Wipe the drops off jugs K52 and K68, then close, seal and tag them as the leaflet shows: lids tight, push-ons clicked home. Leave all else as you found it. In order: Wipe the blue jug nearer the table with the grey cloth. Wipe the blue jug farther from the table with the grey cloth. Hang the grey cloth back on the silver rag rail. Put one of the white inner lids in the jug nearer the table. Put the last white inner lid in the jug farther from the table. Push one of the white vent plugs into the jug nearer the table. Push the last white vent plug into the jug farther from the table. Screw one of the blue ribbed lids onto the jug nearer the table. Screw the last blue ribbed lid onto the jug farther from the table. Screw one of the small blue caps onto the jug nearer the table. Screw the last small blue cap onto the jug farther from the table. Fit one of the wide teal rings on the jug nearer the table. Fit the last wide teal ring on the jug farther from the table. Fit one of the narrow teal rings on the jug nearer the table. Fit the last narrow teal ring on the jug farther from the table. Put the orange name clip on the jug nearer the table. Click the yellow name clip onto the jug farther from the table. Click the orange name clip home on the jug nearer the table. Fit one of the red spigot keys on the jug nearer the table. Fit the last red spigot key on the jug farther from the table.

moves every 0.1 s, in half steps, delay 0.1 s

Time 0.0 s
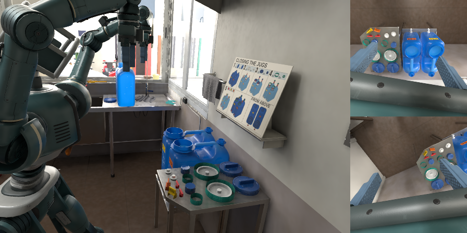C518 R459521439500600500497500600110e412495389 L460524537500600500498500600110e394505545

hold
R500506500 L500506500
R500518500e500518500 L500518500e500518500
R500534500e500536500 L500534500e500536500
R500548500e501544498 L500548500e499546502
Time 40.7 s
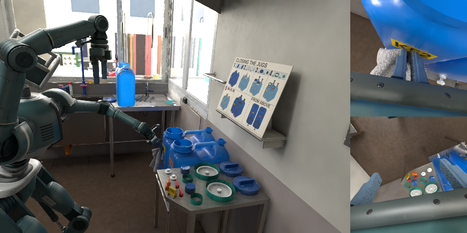C518 R422540483500600500495500600110e376515431 L485675604558577528543501410009e385607606

L460470490501502494500
L438446488504506488500
L427428480507512483500
L425416479509516478500
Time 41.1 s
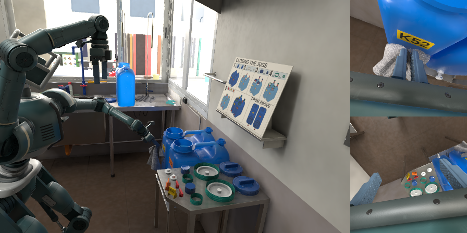C518 R422541483500600500495500600110e376515431 L474664601566570527538500408009e372602614

L432414478509520475500
L448428482507518479500
L464448486504514484500
L481474492503508490500
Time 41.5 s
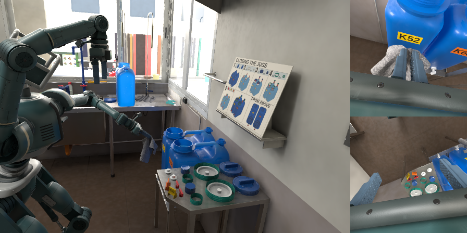C518 R422541483500600500495500600110e376515431 L462649597578558522528500404009e356595619

hold
L500500500
L500500500
L500498500500502500500
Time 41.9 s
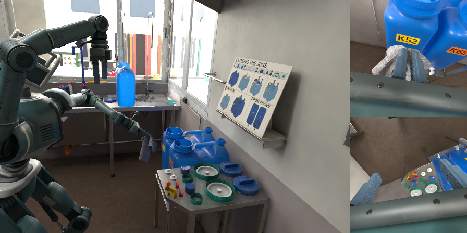C518 R422541483500600500495500600110e376515431 L461648597580556522527500404009e355595619

hold
L496496500
L476482503500502500500
L455462508
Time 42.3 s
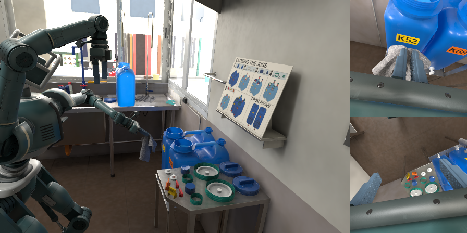C518 R422541483500600500495500600110e376515431 L459646597580557522526500404009e353593620

L437438512
L434422515501502498500
L458408516502502492500
L492398519503502486500
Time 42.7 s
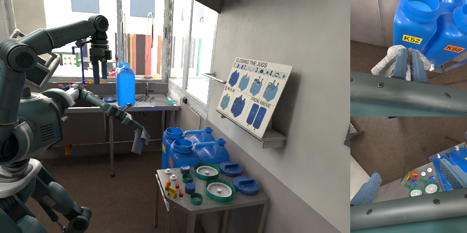C518 R422541483500600500495500600110e376515431 L447631600581554522526500403009e337584620

L526388520505502482500
L544382523506502480500
L546380524505500482500
L537378524504498484500
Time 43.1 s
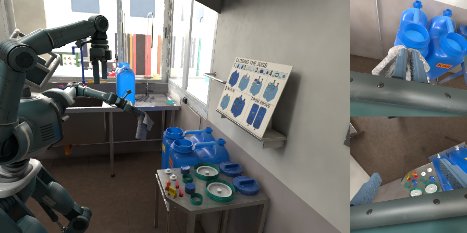C518 R422541483500600500495500600110e376515431 L454606605587543523526500403009e337584620

L523376525
L511376526501496498500
L502376526499494502500
L497378528500492504500
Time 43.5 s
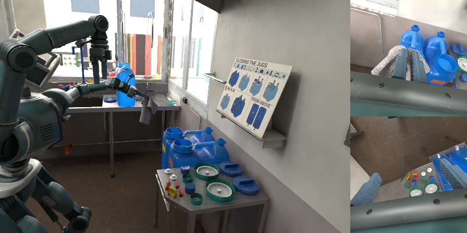C518 R422541483500600500495500600110e376515431 L457579610588540526529500404009e344585620

L494376529499492506500e574498496
Re500500500 L494376529497492505500e584486490
L493376526497492505500e588470483
L493376526499492506500e594460475
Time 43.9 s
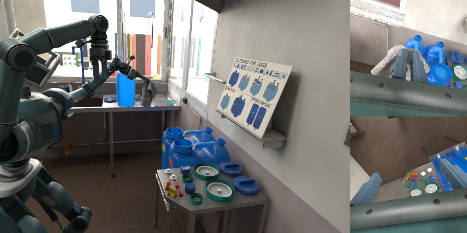C518 R422541483500600500495500600110e376515431 L456553616584544530533500406009e361583618

L492374528499492506500e593440465
L492378528497490505500e581424457
L492378528497490505500e564412450
L493384526499490506500
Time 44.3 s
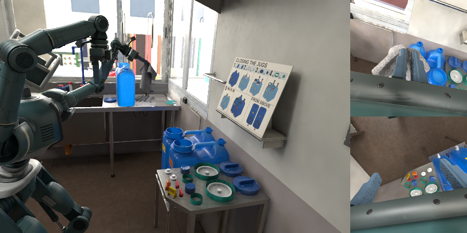C518 R422541483500600500495500600110e376515431 L454527622581550532537500407009e378567609

L493406521500490504500
L496434516
L498466512500494500500
L501488507
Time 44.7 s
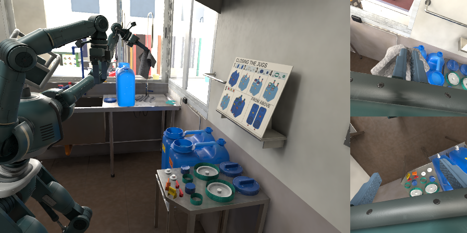C518 R422541483500600500495500600110e376514431 L453512625578552535541500409009e383553601

hold
hold
hold
hold
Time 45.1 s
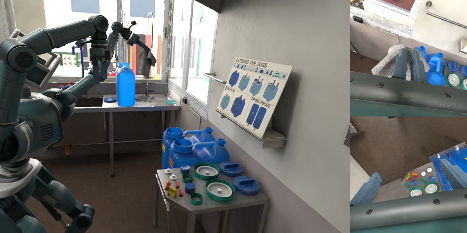C518 R422541483500600500495500600110e376514431 L454512625578552535541500409009e383552600

L500500500500496500500 B506500498
B516500494
L504502500 B528501490
B540501486
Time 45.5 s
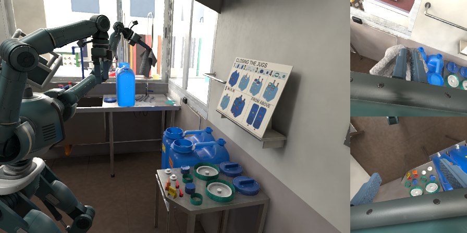C518 R428540482501600500497500600110e381514431 L461511623578552535541500409009e391553600

B549501483
B556501480
B562501478
B566501477
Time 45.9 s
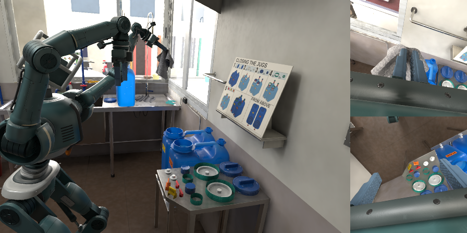C518 R451540478501600500502500600110e401514430 L492512617580552531536500407009e421553598

B567501477
B565501477
B562501478
L496498498501502498500 B557501480
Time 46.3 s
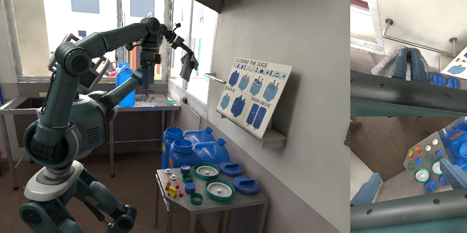C518 R479541471500600500509500600110e425514427 L530512608581552526530500405009e456552593

B549501482
B540501485
L496498500500502500500 B530501489
B520500493
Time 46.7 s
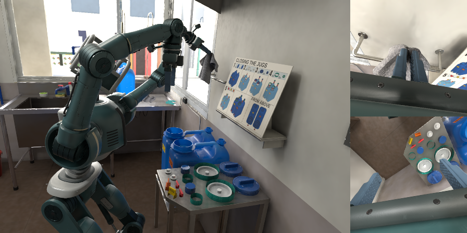C518 R496541466500600500514499599110e441514424 L553512600583552522525500403009e479553589

hold
hold
hold
hold
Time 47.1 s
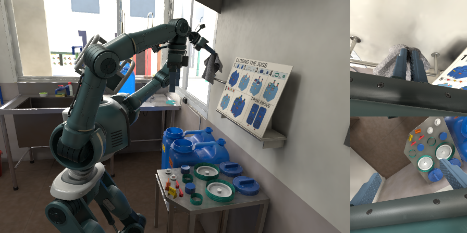C518 R497540465500600500514500599110e442514423 L555512599583551521525500403009e481553588

hold
L503500499500502500500
hold
hold
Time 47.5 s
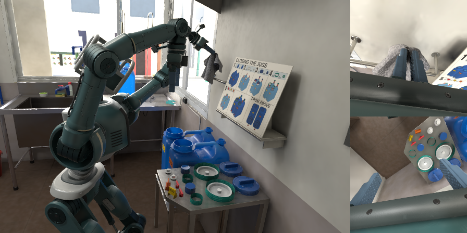C518 R497541465500600500514500599110e442514423 L556512599583551521524500403009e481553588

hold
hold
L517522516498500508500
L531546527495498518500
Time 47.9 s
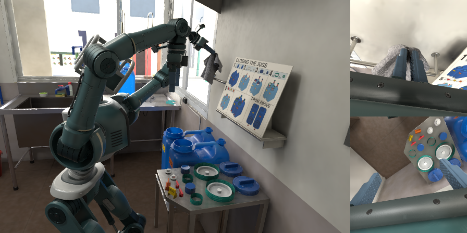C518 R497541465500600500514500599110e443514423 L557513600582553521525500403009e482553588

L533566527493498526500
L523576517491500529500
L511582508491500534500
L503582504490500536500
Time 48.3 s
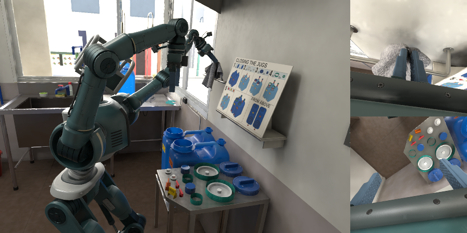C518 R498541465500600500514500599110e443514423 L562529604568571518526500403009e484553585

L500572500492502528500
L500558500495502518500
L499548502497500510500
L498542499498500508540
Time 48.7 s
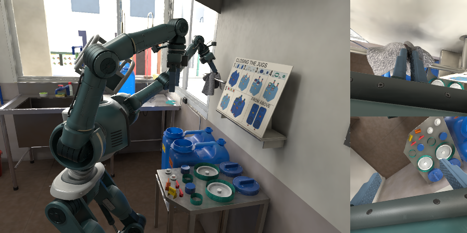C518 R498541465500600500514500599110e442514423 L562542604557581515526500403009e486557586

L500526500500500504540
L500512500499500502540
L500506500499500502540
L502506501499500502540
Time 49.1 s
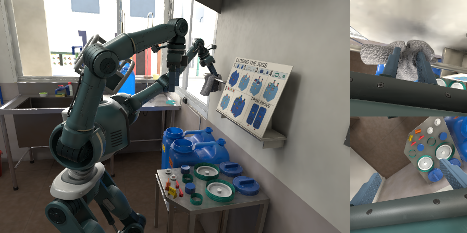C518 R497541465500600500514500599110e442514423 L562545604556581515526500404040e486559588

L502506501499500502540
L500506500501500503540
L500504500501502503540
L500504500501502503540
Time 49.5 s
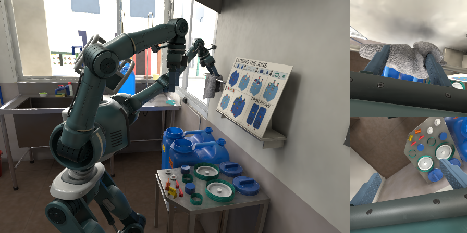C518 R497541465500600500514500599110e442514423 L562545604556581515526499403076e486559588

L502506501502500501534
L500504500502500501500
L500504500
hold
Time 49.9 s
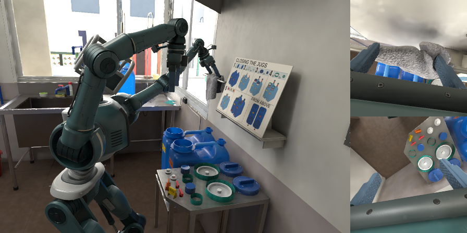C518 R498541465500600500514500599110e442514423 L562545604556581515526499404110e486559588

hold
hold
hold
hold
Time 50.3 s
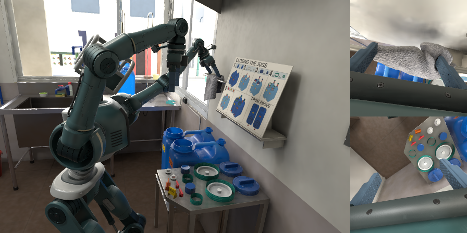C518 R498541465500600500514500599110e443514423 L562545604556581515526499404110e486559588

hold
hold
hold
hold
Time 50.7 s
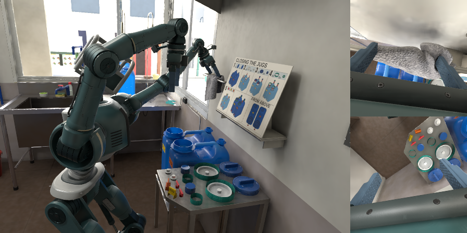C518 R498541465500600500514500599110e443514423 L562545604556581515526499404110e486559588

hold
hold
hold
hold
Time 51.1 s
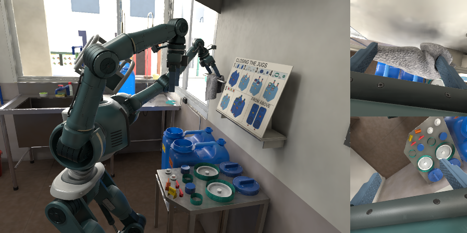C518 R498541465500600500514500599110e443514423 L562545604556581515526499404110e486559588

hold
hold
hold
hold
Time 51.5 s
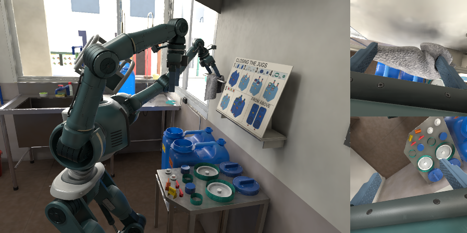C518 R498541465500600500514500599110e443514423 L562545604556581515526499404110e486559588

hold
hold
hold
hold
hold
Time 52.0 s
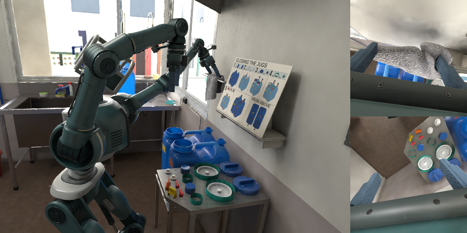C518 R498541465500600500514500599110e443514423 L562545604556581515526499404110e486559588

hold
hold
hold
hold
L497506519
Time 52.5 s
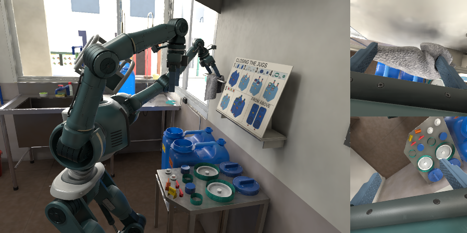C518 R498541465500600500514500599110e443514423 L562545604556581515526499404110e486559588

L492504532503500499500
L490484528506500489500
L491460513508500480500
L490446502509500475500
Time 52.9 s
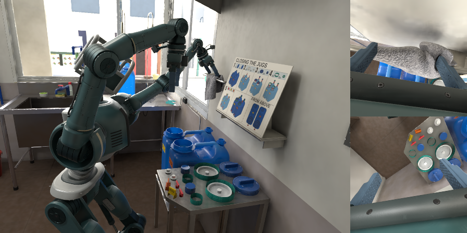C518 R498541465500600500514500599110e443514423 L560543609561578516526500403110e483560591

L492450498506502476500
L496470500504500484500
hold
hold
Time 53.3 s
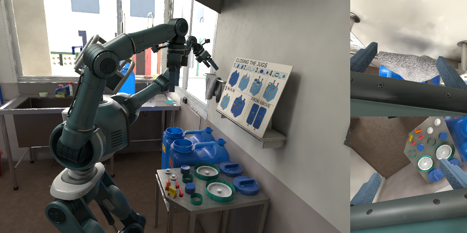C518 R498540465500600500514500599110e443514423 L559534608571568519526500403110e481561593

hold
hold
hold
hold
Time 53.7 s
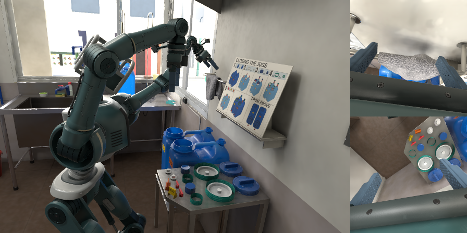C518 R498541465500600500514500599110e443514423 L559534608571568519526500404110e482561593

hold
hold
hold
hold
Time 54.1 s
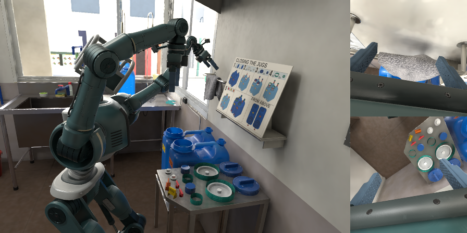C518 R498541465500600500514500599110e443514423 L559534608571568519526500404110e482561593

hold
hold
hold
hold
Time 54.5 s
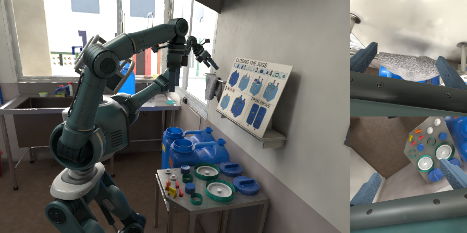C518 R498541465500600500514500599110e443514423 L559534608571568519526500404110e482561593

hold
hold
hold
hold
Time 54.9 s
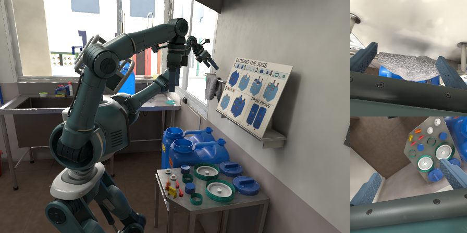C518 R498541465500600500514500599110e443514423 L559534608571568519526500403110e482561593

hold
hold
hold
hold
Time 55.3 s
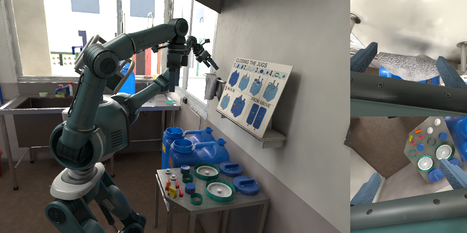C518 R498541465500600500514500599110e443514423 L559534608571568519526500404110e482561593

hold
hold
L470504493
L436508484501502498500
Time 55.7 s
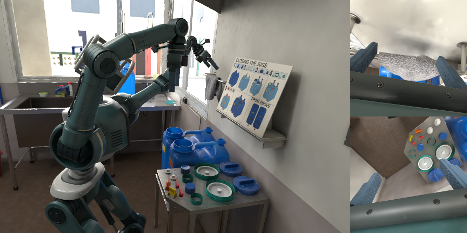C518 R498541465500600500514500599110e443514423 L557535608571568519526500403110e481562594

L407514474500502496500
L397524464500500496460e443544553
L415544451500500500460e441544548
L446566440499502502460
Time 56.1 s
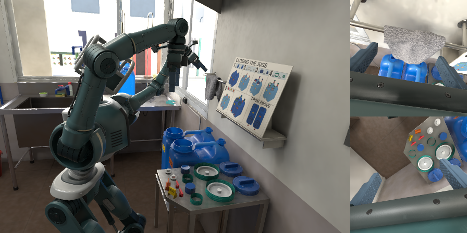C518 R497540465500600500514500599110e443514423 L538540600573565520526500403100e470572605

L482586427497502505460
L503600420497502505460
L515606415499504506460
L516608414498504508463
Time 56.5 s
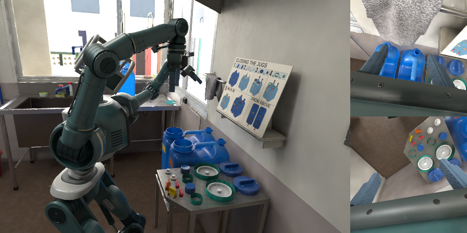C518 R498541465500600500514500599110e443514423 L537560584571567519525501403064e464579609

L516608414496502507500
L516608414496502507500
L513606414497504510500
L513606414495506513500
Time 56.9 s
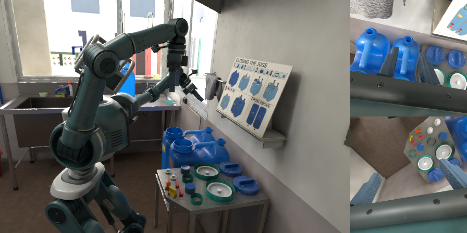C518 R498541465500600500514500599110e442514423 L540583566568572517523501403036e467584608

L514606413496506516500e541512478
L513606414497506519500e551516472
L513606414496506521500e556520466
L511608413494506524500e556528462
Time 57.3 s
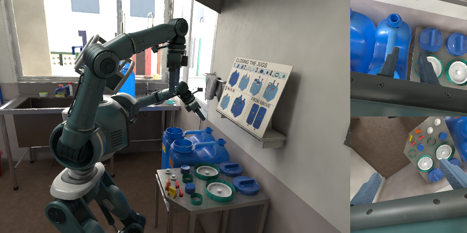C518 R498541465500600500514500599110e442514423 L543605547558581512519501402036e477587602

L511608415493508526500
L509608414495510527500
L509608414497508528500
L511606415496508529500
